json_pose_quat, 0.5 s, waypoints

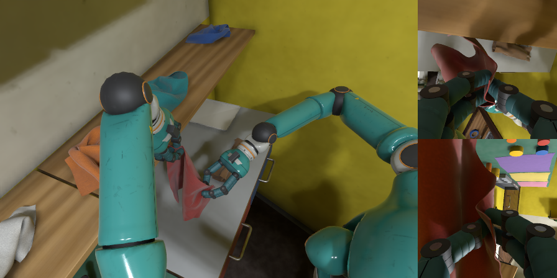R 474 -20 1066, 35 88 -32, -94 32 -14, 0, tips 0 -3 146, 12 5 147, -12 5 147. L 529 0 1234, 9 -39 -92, 20 -89 40, 0, tips 0 8 145, 12 -3 146, -12 -2 148. Base. Camera 235 281 1659, 40 -58 -71, -86 -51 -7
{"right": {"position": [0.474, -0.020, 1.066], "rotation": [0.507, -0.504, 0.636, 0.292], "gripper": 0.000, "thumb": [0.000, -0.003, 0.146], "index": [0.012, 0.005, 0.147], "middle": [-0.012, 0.005, 0.147]}, "left": {"position": [0.529, 0.000, 1.234], "rotation": [0.203, 0.973, 0.107, 0.025], "gripper": 0.000, "thumb": [0.000, 0.008, 0.145], "index": [0.012, -0.003, 0.146], "middle": [-0.012, -0.002, 0.148]}, "base": [0.000, 0.000, 0.000]}

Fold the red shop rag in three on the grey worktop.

{"right": {"position": [0.475, -0.039, 1.070], "rotation": [0.510, -0.590, 0.594, 0.199], "thumb": [0.000, 0.012, 0.138], "index": [0.012, -0.007, 0.141], "middle": [-0.012, -0.007, 0.142]}, "left": {"position": [0.518, 0.016, 1.214], "rotation": [0.207, 0.950, 0.227, 0.049], "thumb": [0.000, -0.005, 0.139], "index": [0.012, 0.005, 0.142], "middle": [-0.012, 0.010, 0.142]}}
